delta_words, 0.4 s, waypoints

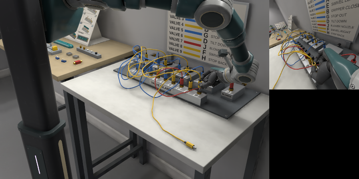R 252 517 1017, -73 67 14, 17 -2 99, 2, tips 18 34 107, 19 58 108, 6 45 63, -10 43 55, -22 42 50. Base. Camera 600, -1 46 89, 100 2 0

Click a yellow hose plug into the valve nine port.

R down 6 away 1 close 2t501509495i501492495m500500500r500500500l500500500 B500500500
